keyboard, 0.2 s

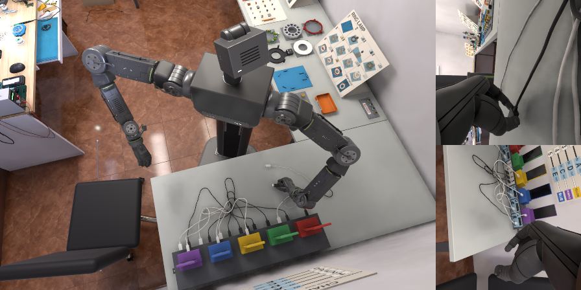R -364 1137 373, -29 90 -32, 74 0 -67, 15, tips 13 20 105, 13 59 105, 6 37 62, -8 34 55, -18 33 50. L 310 1297 298, -58 81 7, -13 -1 -99, 6, tips 13 -26 104, 13 -52 105, 5 -37 56, -8 -33 51, -18 -33 46. Base. Camera 2103, -1 93 38, 100 1 0

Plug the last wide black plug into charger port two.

L> a8 r19 s8 q9 x6 thumb 0 -1 0 ring 0 -1 -1 little 0 -1 -1
